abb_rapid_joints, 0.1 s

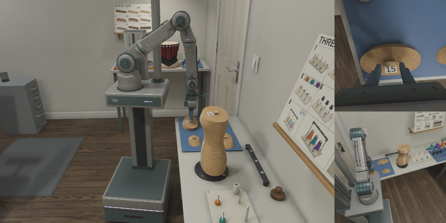R joints -89 49 1 127 -4 5 -4, 60 376 56, 0 0 -100, 99 13 0, 44. Torso joints 600. Base. Camera 1455 406 740, -90 -12 -42, -12 99 -2
MoveAbsJ [-89.5,48.6,0.6,126.7,-3.9,5.0,-3.9], vmax, fine, tool0;
g_MoveTo 44.0;
Set_torso [599.7];
Set_base [0.0,0.0,0.0];

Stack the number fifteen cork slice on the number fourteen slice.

MoveAbsJ [-89.4,48.8,0.6,126.7,-3.9,4.6,-3.9], vmax, fine, tool0;
Set_base [-0.1,0.0,0.0];
